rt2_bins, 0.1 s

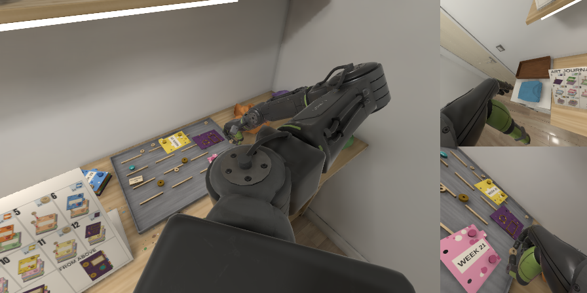R 147 -673 50, 1 0 -100, 84 -55 0, 5, tips 18 32 106, 18 61 108, 6 44 68, -10 41 60, -21 40 54. L 496 221 525, 0 0 -100, -100 0 0, 96, tips 15 12 123, 21 -106 124, 4 -106 125, -13 -107 122, -28 -104 102. Base. Head -75 45. Camera 41 -80 620, 18 -69 -70, -97 -26 0

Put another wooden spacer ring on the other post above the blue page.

0 145 140 130 128 128 133 250 128 128 128 128 128 128 128 128 128 128 128 128 128 128 128 128 128 128 128 128 128 0 128 128 128 128 128 128 128 128 128 128 128 128 128 128 128 128 128 128 128 128
